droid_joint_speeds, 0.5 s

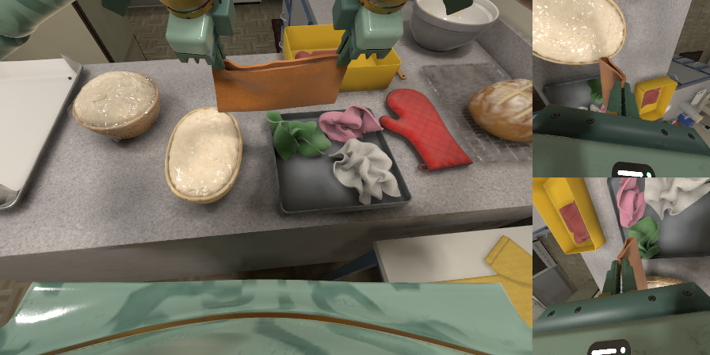R joints 96 36 -72 113 116 -123 23, 493 -134 268, 42 2 -91, -91 -4 -42, 5. L joints 94 27 -70 111 117 -127 26, 484 81 265, 41 -5 -91, 90 -12 41, 3. Torso joints 378. Base. Head 0 60. Camera 120 -2 497, 50 0 -87, 0 -100 0

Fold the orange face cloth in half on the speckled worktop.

[0.00, 0.00, 0.00, -0.01, 0.00, 0.00, -0.01, 0.94, 0.00, 0.00, 0.00, 0.00, 0.00, 0.00, 0.00, 1.00, 0.000, 0.011, -0.104, -0.031, 0.00, 0.00]
